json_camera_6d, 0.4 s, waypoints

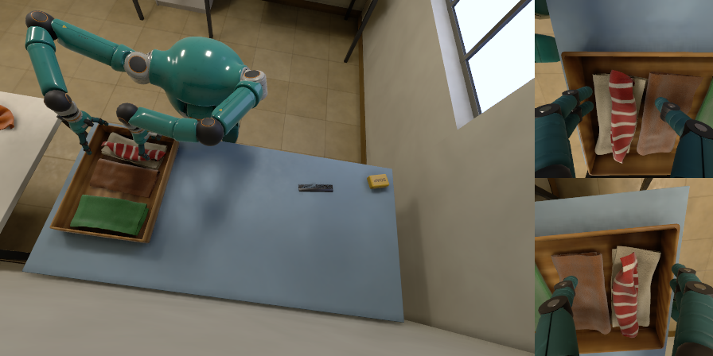R -738 -177 1053, -10 37 93, 16 -91 38, 126, tips 0 -75 146, 12 74 147, -12 74 147. L -505 -135 1064, -10 38 92, -17 90 -39, 87, tips 0 53 146, 12 -51 147, -12 -51 147. Base. Camera 1117, 10 -37 -92
{"right": {"position": [-0.738, -0.177, 1.053], "rotation": [-0.982, -0.185, -0.028, 0.161, -0.912, 0.378], "gripper": 0.126, "thumb": [0.000, -0.075, 0.146], "index": [0.012, 0.074, 0.147], "middle": [-0.012, 0.074, 0.147]}, "left": {"position": [-0.505, -0.135, 1.064], "rotation": [0.980, 0.197, 0.022, -0.173, 0.904, -0.391], "gripper": 0.087, "thumb": [0.000, 0.053, 0.146], "index": [0.012, -0.051, 0.147], "middle": [-0.012, -0.051, 0.147]}, "base": [0.000, 0.000, 0.000]}

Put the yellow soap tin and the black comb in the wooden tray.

{"right": {"position": [-0.738, -0.177, 1.054], "rotation": [-0.982, -0.186, -0.028, 0.161, -0.912, 0.378], "gripper": 0.126, "thumb": [0.000, -0.075, 0.146], "index": [0.012, 0.074, 0.147], "middle": [-0.012, 0.074, 0.147]}, "left": {"position": [-0.505, -0.135, 1.064], "rotation": [0.980, 0.197, 0.023, -0.172, 0.904, -0.391], "gripper": 0.088, "thumb": [0.000, 0.053, 0.146], "index": [0.012, -0.052, 0.147], "middle": [-0.012, -0.052, 0.147]}, "base": [0.000, 0.013, 0.000]}
